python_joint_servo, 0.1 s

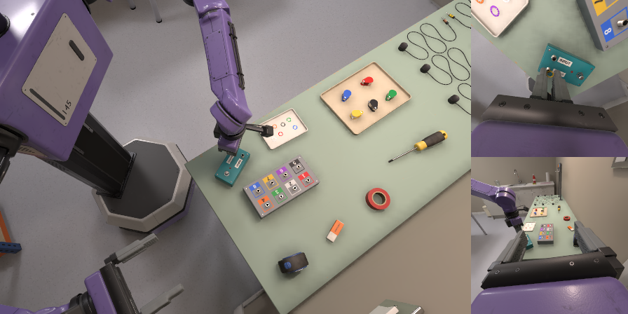R joints 137 130 50 127 116 53 -80, 443 -340 267, 71 70 -11, 71 -70 11, 94. L joints 92 14 77 83 66 92 36, 503 -8 65, 0 0 -100, -10 -99 0, 14. Torso joints 729. Camera 580 -318 820, -8 35 -93, 98 19 -1
right.servo_j([2.388, 2.262, 0.875, 2.224, 2.033, 0.923, -1.404])
right.gripper.move(0.094)
left.servo_j([1.598, 0.241, 1.338, 1.456, 1.143, 1.611, 0.624])
left.gripper.move(0.014)
torso.move(0.729)

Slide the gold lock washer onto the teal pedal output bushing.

right.servo_j([2.388, 2.263, 0.875, 2.222, 2.034, 0.924, -1.407])
left.servo_j([1.584, 0.247, 1.331, 1.459, 1.136, 1.596, 0.630])
left.gripper.move(0.013)
